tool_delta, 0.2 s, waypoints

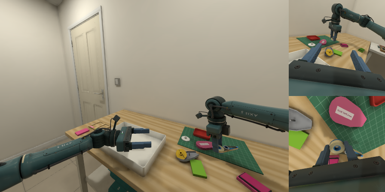R 346 323 399, 15 99 -6, 78 -8 62, 41. L 14 255 373, 100 -1 3, 3 -1 -100, 85. Base. Camera 390, 0 19 98, 100 0 0

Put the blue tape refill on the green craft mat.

R481542521506494497498 L500500500 B500500500
